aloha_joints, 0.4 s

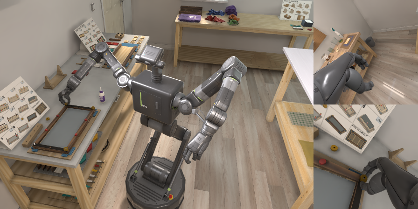R joints 53 123 -78 116 57 -56 94, 199 -659 61, 1 1 -100, 22 -98 -1, 18, tips 15 30 124, 24 63 125, 6 62 125, -10 42 56, -22 41 51. L joints 21 147 -27 120 -20 37 146, 331 393 272, 0 0 -100, -95 30 0, 46, tips 15 -16 124, 24 -77 125, 6 -77 125, -10 -40 66, -22 -39 60. Torso joints 294. Base. Camera 1015 606 1119, -68 -40 -62, -52 85 1
[0.375, 2.559, -0.465, 2.087, -0.342, 0.649, 2.555, 0.48, 0.015, -0.016, 0.124, 0.024, -0.077, 0.125, 0.006, -0.077, 0.125, -0.010, -0.040, 0.066, -0.022, -0.039, 0.060, 0.923, 2.138, -1.364, 2.024, 0.992, -0.979, 1.639, 0.19, 0.015, 0.030, 0.124, 0.024, 0.063, 0.125, 0.006, 0.062, 0.125, -0.010, 0.042, 0.056, -0.022, 0.041, 0.051, 0.294, 0.000, 0.000, 0.000]

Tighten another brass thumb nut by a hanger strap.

[0.378, 2.559, -0.467, 2.088, -0.342, 0.650, 2.554, 0.48, 0.015, -0.016, 0.124, 0.024, -0.076, 0.125, 0.006, -0.077, 0.125, -0.010, -0.040, 0.066, -0.021, -0.039, 0.059, 0.893, 1.919, -1.193, 1.885, 1.145, -1.557, 2.169, 0.02, 0.018, 0.050, 0.118, 0.023, 0.055, 0.123, 0.005, 0.052, 0.121, -0.010, 0.044, 0.055, -0.021, 0.041, 0.051, 0.294, 0.000, 0.000, 0.000]
